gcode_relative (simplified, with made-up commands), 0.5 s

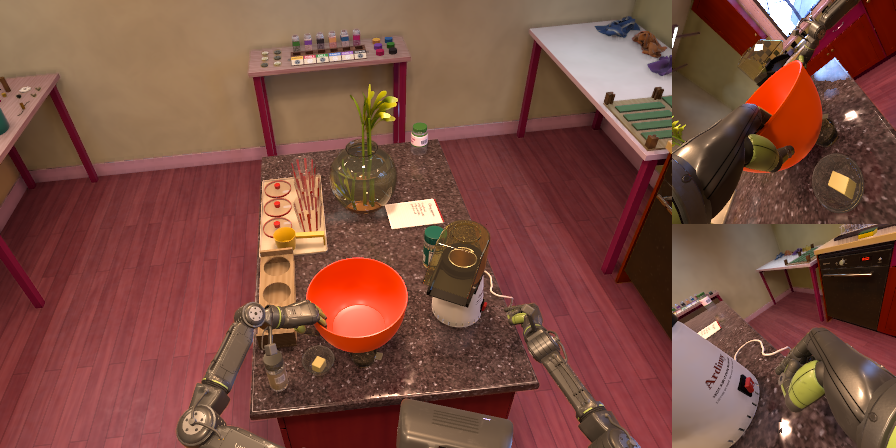R 739 -140 987, 49 68 -54, 81 -59 -1, 0, tips 21 44 80, 17 48 125, 6 44 75, -10 40 66, -23 39 60. L 497 377 1072, 28 -27 -92, -47 80 -38, 0, tips 17 -41 123, 22 -56 124, 3 -51 125, -12 -50 120, -27 -52 109. Base. Camera -341 28 2267, 71 23 -66, 24 -97 -7

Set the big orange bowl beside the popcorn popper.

T1 G91 G1 X-0.3 Y0.0 Z0.1
T2 G91 G1 X-45.5 Y-67.8 Z-0.5 A0.3 B0.4 C-15.2 S0.0
T2 M100 (thumb) -2.9 0.9 0.9
T2 M100 (index) -0.6 0.9 0.1
T2 M100 (middle) -0.5 -0.2 0.8
T2 M100 (ring) 0.6 0.9 0.0
